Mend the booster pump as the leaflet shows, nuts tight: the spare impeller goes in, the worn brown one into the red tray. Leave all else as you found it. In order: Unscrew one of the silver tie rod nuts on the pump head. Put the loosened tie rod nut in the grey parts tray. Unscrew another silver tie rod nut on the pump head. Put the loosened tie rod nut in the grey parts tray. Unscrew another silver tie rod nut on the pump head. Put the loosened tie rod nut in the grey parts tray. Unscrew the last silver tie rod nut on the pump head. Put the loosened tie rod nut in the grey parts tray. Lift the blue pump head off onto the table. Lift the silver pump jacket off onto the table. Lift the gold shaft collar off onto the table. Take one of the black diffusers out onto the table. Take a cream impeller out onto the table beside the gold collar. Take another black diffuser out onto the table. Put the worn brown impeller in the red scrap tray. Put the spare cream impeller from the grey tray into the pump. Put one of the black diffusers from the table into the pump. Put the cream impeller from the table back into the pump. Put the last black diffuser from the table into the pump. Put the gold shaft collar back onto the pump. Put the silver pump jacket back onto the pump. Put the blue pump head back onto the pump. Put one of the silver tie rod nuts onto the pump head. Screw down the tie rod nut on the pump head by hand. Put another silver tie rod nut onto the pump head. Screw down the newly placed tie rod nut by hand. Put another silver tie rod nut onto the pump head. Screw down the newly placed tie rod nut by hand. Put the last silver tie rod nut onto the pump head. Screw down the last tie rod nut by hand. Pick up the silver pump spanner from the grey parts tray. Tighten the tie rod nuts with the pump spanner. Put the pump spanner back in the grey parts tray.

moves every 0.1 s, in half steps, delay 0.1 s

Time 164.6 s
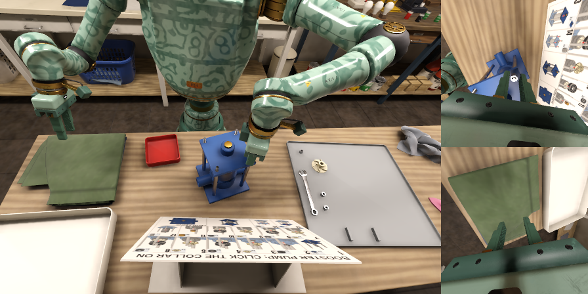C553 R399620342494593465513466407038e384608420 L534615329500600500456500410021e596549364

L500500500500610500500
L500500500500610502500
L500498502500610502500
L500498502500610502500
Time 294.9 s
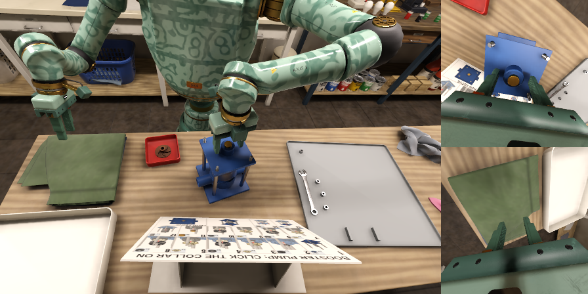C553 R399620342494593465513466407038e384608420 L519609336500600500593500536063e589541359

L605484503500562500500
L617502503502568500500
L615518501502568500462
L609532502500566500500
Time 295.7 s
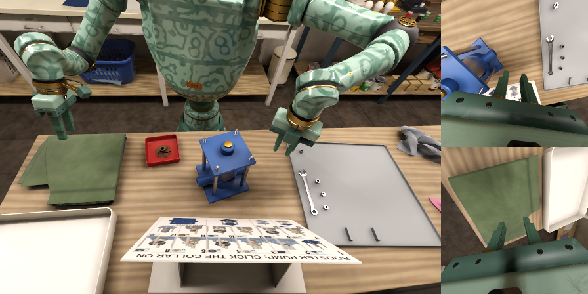C553 R400620342494593465513466407038e384608420 L562617336500600500586500450025e616553385

L593566502500556498500
L591566502500556498500
L591566502498556500500
L593566502498556500500
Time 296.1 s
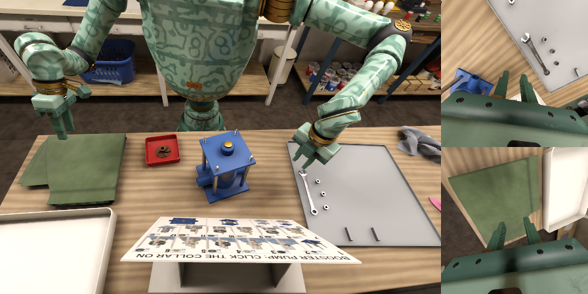C553 R400620342494593465513466407038e383608420 L581631336500600501559501419025e621556394

L591564502498554500500
L585562503500552500500
L571552502500544500500
L552536500498532500500
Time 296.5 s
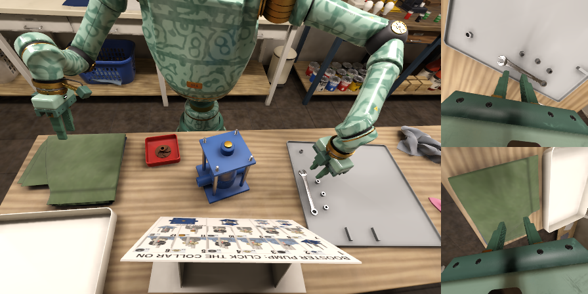C553 R400620342494593465513466407038e383608420 L600645336500600501524501403025e622559397

L530520501498520500500
L512508501
hold
hold
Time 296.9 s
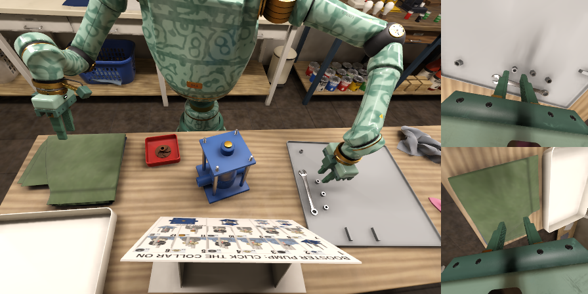C553 R400620342494593465513466407038e383608420 L606649336500600500512500401025e622559398

hold
hold
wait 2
L500524502
L498546502
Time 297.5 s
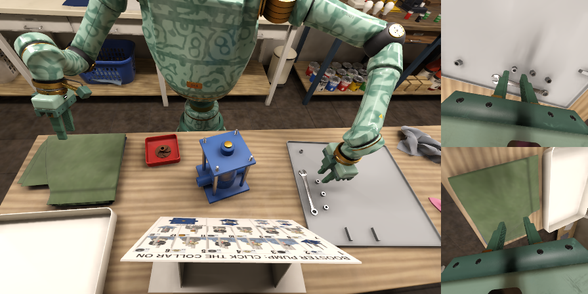C553 R399620342494593465513466407038e383608420 L606651336500600500512500401025e622560397

L498550502
L500538500e490512481
L500520500
hold
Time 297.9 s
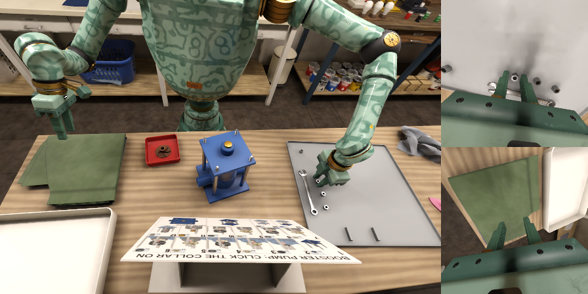C553 R400620342494593465513466407038e384608420 L605659336500600500512500401025e620563394

hold
L500498500500502498476
hold
L500500500500500500500
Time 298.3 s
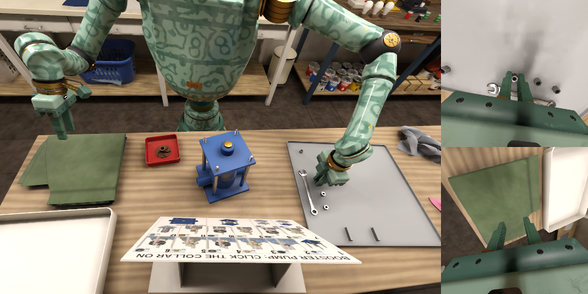C553 R400620342494593465513466407038e384608420 L605659336501600500512500401012e620563394

hold
hold
hold
L484468504500490500500
L467440508500478500500
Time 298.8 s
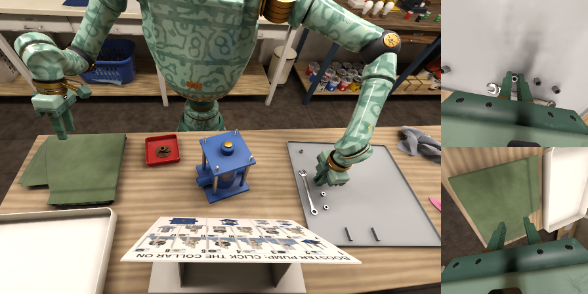C553 R400620342494593465513466407038e384608420 L605659336500600500513500401012e620562395

L443430512500460500500
L423436514500446500500
L413440516502440500500
L413440516502438500500
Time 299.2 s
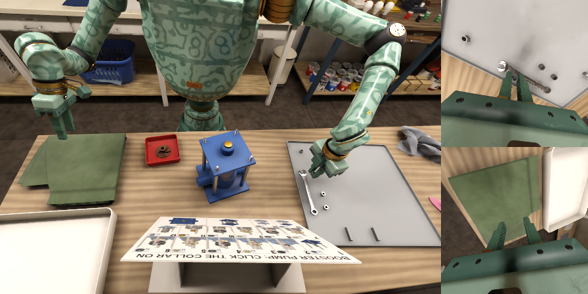C553 R399620342494593465513466407038e384608420 L592645339501600499543499410012e622558397

L411440516500438500500
L409440518500438500500
L409440518502438502500
L411440516502438502500
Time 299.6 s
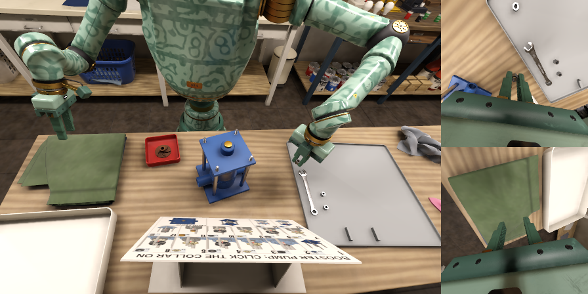C553 R400620342494593465513466407038e384608420 L574632342501600499578499437012e620556393

L411440516502438500500e477482452
L411440518500438500500e472478449
L411440518500438500500
L411440518500438500500
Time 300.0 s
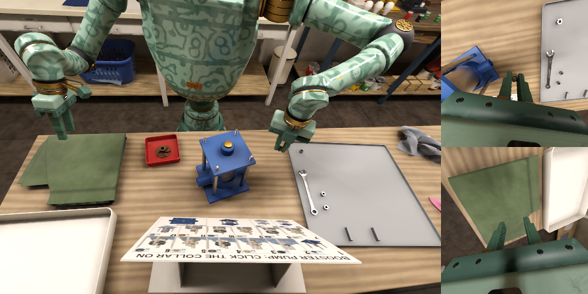C553 R399620342494593465513466407038e383608420 L556620346500600500597500478012e615552383

L411442516502438500500
L411444516502438500500
L411448518500438500500
L417458517500440500500
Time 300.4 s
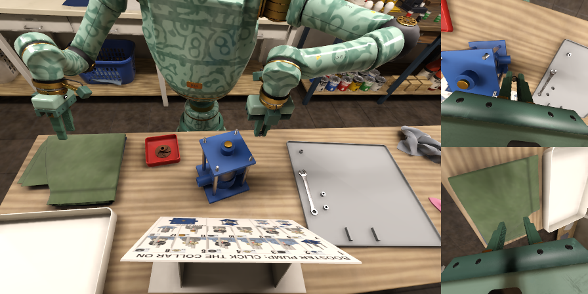C553 R400620342494593465513466407038e383608420 L537608349501600500597499523012e603545369

L437484513500454502500
L461510508500472502500
L482514504500486502500
hold
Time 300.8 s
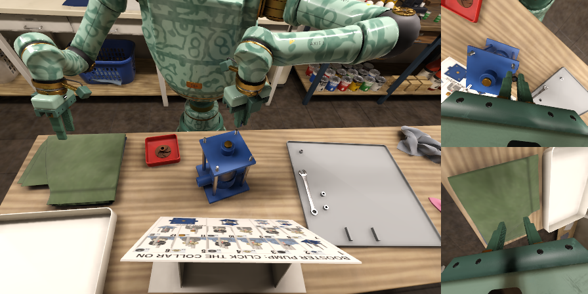C553 R399620342494593465513466407038e383608420 L525606352500600500587499549012e596542363

hold
hold
L500500500
hold
hold
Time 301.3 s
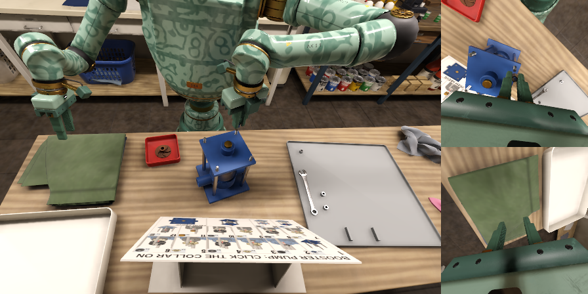C553 R399620342494593465513466407038e383608420 L525606352500600500586500550012e596542363

hold
L498514504
L497528506498502498500
L498532504
L500528502
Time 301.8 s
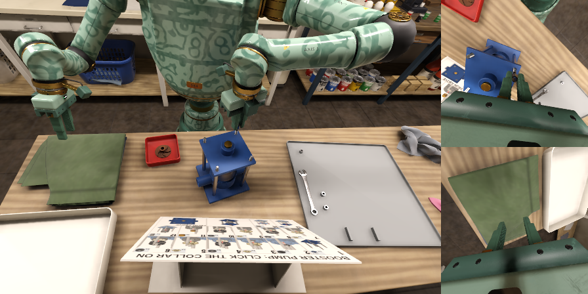C553 R400620342494593465513466407038e383608420 L524610352501600500587500550012e595544363

L500518502
hold
hold
hold
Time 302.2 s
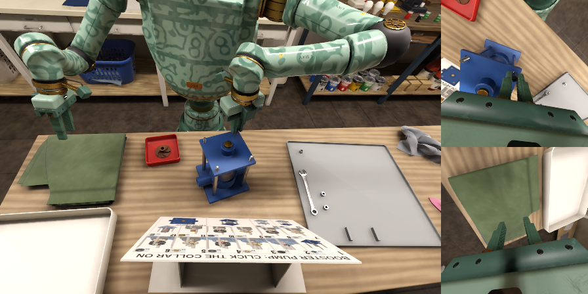C553 R399620342494593465513466407038e383608420 L524613352501600500587500549012e595546362

L500504500
L500508500
L500510502
L500510502500506500500
L500506500500544500500
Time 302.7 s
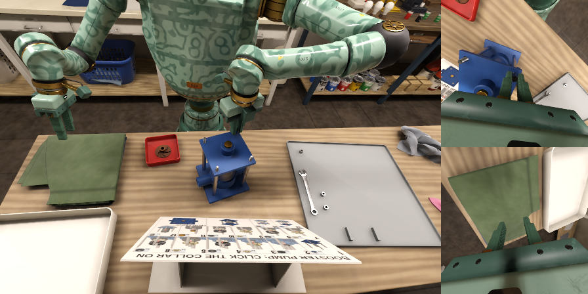C553 R400620342494593465513466407038e383608420 L524615352501600499587500549012e595547362

L500504500500586500500
L500504500502606500500
L498504500502610500500
L498504500502612500500
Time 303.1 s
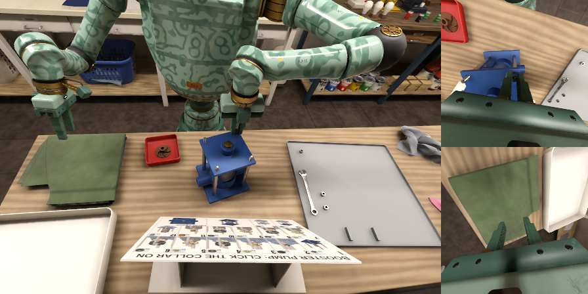C553 R400620342494593465513466407038e383608420 L525615352501600500600499492012e595550363

L498504500502612502500
L498504500502612502500
L496504500500612500500e500528502
L496504500500612500500
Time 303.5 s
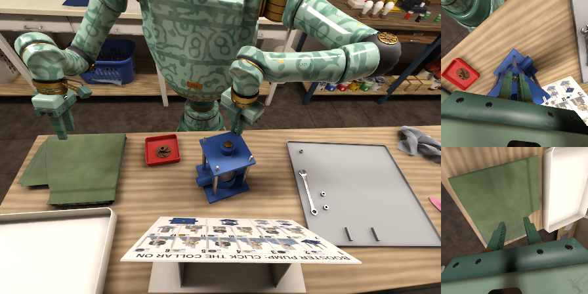C553 R400620342494593465513466407038e383608420 L525615352501600500563499422012e596555363

L496504500502612502500
L496504502502610502500
L496504502502610502500
L496504502502612502500
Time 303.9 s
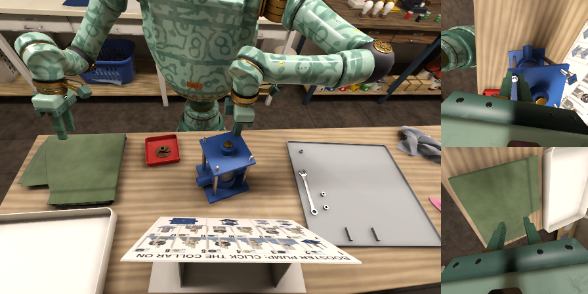C553 R400620342494593465513466407038e383608420 L525615352501600499488500401012e596559364

L496504502500612502500e499532506
L496504502500612502500
L496504504502612502500
L496504504502612500500
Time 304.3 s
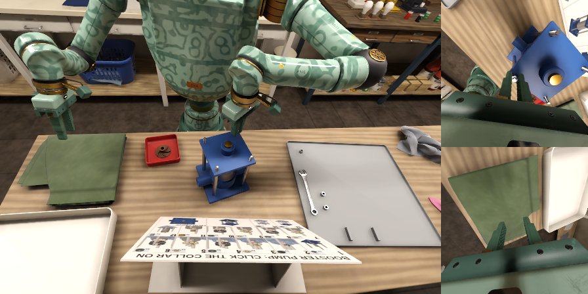C553 R400620342494593465513466407038e384608420 L525615352501600499420500440012e596564365

L498504504502612500500
L498504504502612502500
L498504504502610502500e497532508
L498504504502610500500
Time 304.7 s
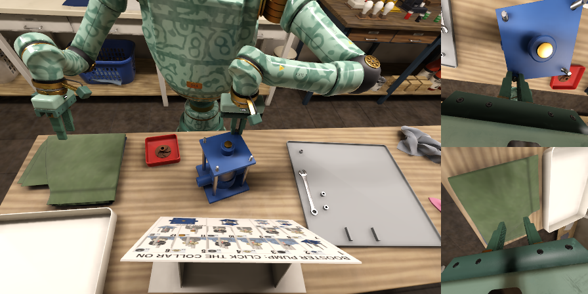C553 R399620342494593465513466407038e383608420 L525615352500600499403501526012e595569366

L500504502502612500500
L500504502502612500500
L500504502502612500500e493534509
L500504502502612500500
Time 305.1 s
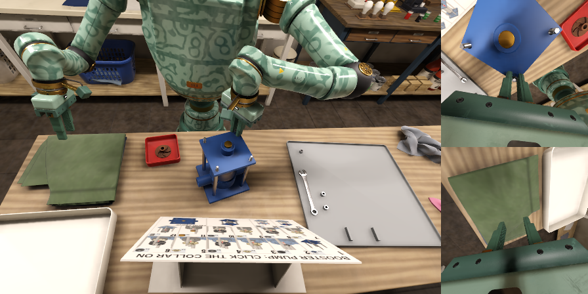C553 R399620342494593465513466407038e384608420 L525615352500600499444501583012e594574367

L502504502502604500500
L502504500502568500500
hold
hold
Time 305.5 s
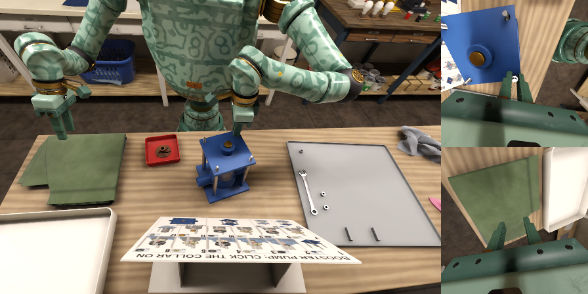C553 R399620343494593465513466407038e384608420 L525615352500600499500501600012e593578368

hold
L502504500500500500514
L502504500500500500509
hold
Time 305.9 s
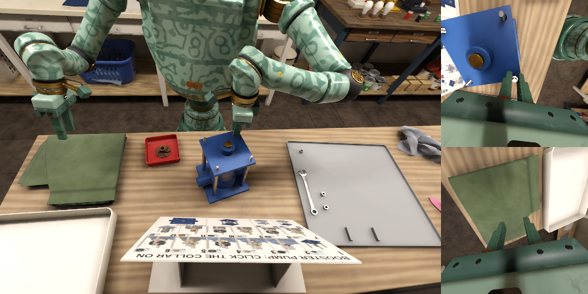C553 R400620342494593465513466407038e384608420 L525616352500600499500501600021e593578368

hold
L500498502500476500500
L500498502500434500500
L500500502500402500500
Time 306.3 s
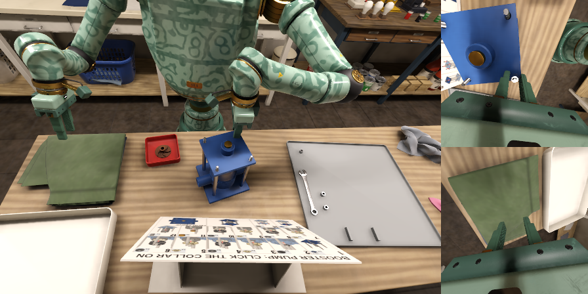C553 R399620342494593465513466407038e384608420 L525616352500600500479500598021e594576368

L500500500500390500500e505478493
L500498500498390500500
L500498500498390498500
L500498502500390498500
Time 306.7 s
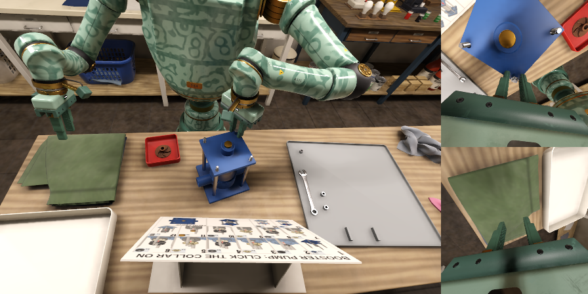C553 R399620342494593465513466407038e383608420 L525616352501600499415501553021e595571366

L500498502500390500500
L500498502500390500500e504482498
L500498500500390500500
L498498500498390500500
